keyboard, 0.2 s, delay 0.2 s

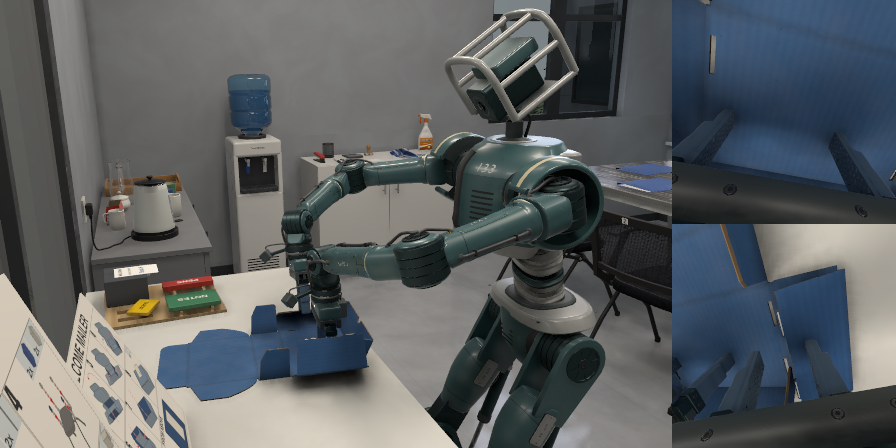R -89 582 1378, 6 97 -24, -21 24 95, 45. L -33 620 1229, 0 100 0, -21 0 98, 100. Base. Camera 635, 0 26 97, 100 2 0

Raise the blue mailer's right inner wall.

R> f5 s1 k1 x1 L> x1
